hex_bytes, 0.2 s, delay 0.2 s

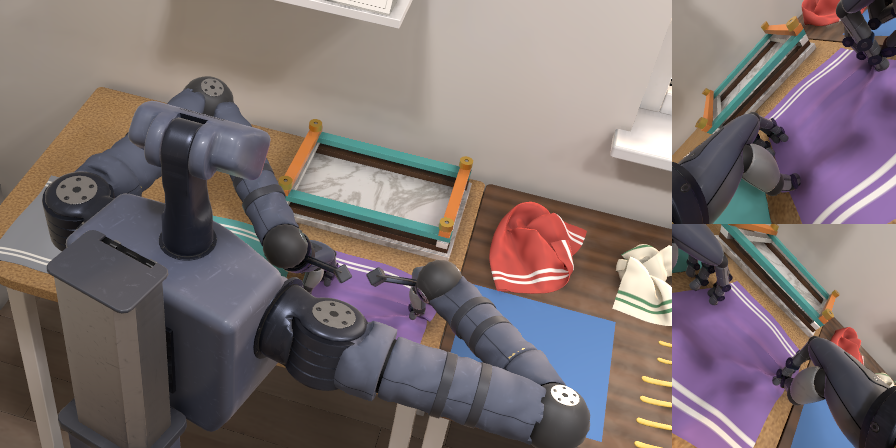R 253 1333 1183, 0 100 0, 11 0 99, 0, tips 13 50 118, 22 41 122, 7 55 122, -10 43 56, -22 42 51. L 71 1349 1241, 0 100 0, -47 0 -88, 56, tips 14 -12 125, 21 -79 125, 4 -86 125, -12 -66 122, -28 -68 110. Base. Camera 2144, 5 69 72, 100 -8 0

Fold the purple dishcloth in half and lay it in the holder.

800800800800800800FFF800800800800800800800800800800800800800800800805806811800800800D2A8027C77F280083B7F280083C7F87FF83C8017FD83C801800800800
